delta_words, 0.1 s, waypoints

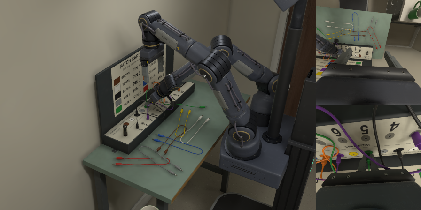R -52 1025 1640, -56 75 34, -52 0 -85, 10. L -17 677 1306, 6 100 -3, -52 1 -85, 100. Base. Camera 1110, 0 53 85, 100 0 0

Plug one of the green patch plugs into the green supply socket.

R right 2 down 15 near 2 tipnear 1 tipright 1 close 10 L tipaway 0 B500500500
